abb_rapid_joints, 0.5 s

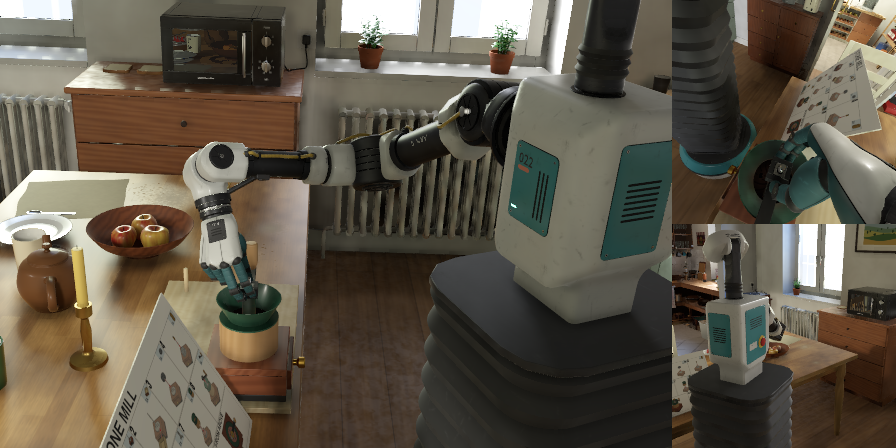R joints 8 58 91 93 -100 -53, 326 -432 219, -37 2 -93, 37 92 -13, 28, tips 15 26 124, 24 68 126, 6 70 125, -10 43 56, -22 42 51. Torso joints 458. Base. Camera 691 736 902, -38 -83 -41, -92 40 4
MoveAbsJ [7.7,57.7,90.8,92.7,-100.2,-53.3], vmax, fine, tool0;
g_MoveTo 27.8;
Set_thumb [14.8,26.0,124.2];
Set_index [23.6,67.8,125.6];
Set_middle [6.2,69.7,125.4];
Set_ring [-10.3,43.0,55.6];
Set_little [-22.0,41.8,50.7];
Set_torso [458.2];
Set_base [0.0,0.0,0.0];

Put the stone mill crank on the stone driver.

MoveAbsJ [7.5,57.8,90.9,92.7,-100.1,-53.4], vmax, fine, tool0;
g_MoveTo 50.1;
Set_thumb [14.6,14.7,124.2];
Set_index [23.2,79.6,125.6];
Set_middle [6.3,81.4,125.4];
Set_ring [-10.3,41.5,59.6];
Set_little [-22.0,40.3,54.2];
Set_base [0.3,0.2,0.0];
